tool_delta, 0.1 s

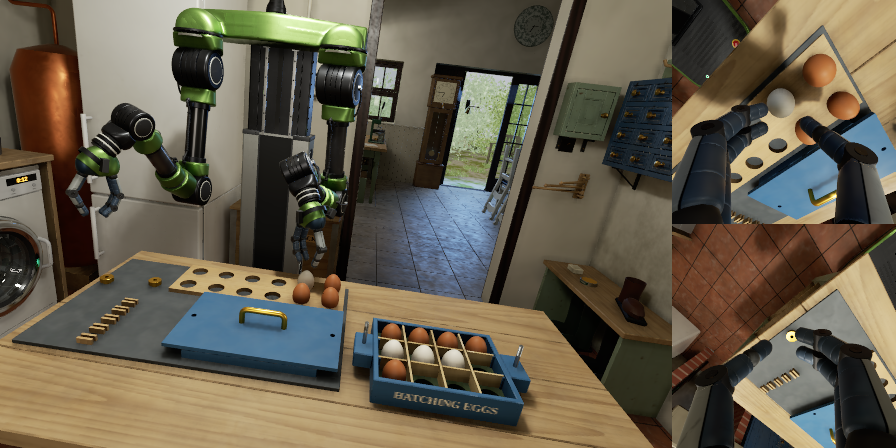R -555 321 868, -9 99 -11, 64 14 76, 25, tips 0 -22 145, 12 20 146, -12 20 146. L -25 401 888, 4 100 -5, 63 -7 -77, 34, tips 0 26 145, 12 -26 147, -12 -25 147. Base. Camera 501, 4 32 95, 99 -12 0

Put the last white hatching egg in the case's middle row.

R500500500500500500501t500500500i500500500m500500500 L500499507500500500505t500504500i500497499m500496500 B500500500
